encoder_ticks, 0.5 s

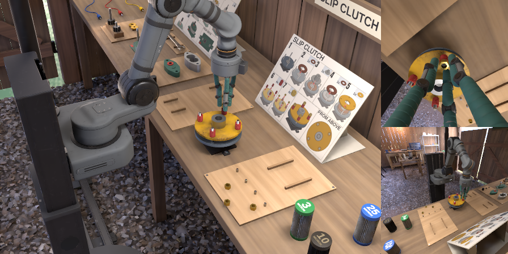R joints -9 9 14 116 -15 57 67, 523 27 118, 1 0 -100, 99 14 1, 24. Torso joints 748. Base. Camera -142 -1132 1027, 33 72 -60, 91 -42 -1
1942,2151,2210,3369,1873,2699,2812,24,748,0,0,2048

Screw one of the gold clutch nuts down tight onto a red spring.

2051,1991,2207,3372,1878,2699,2138,24,748,0,0,2048
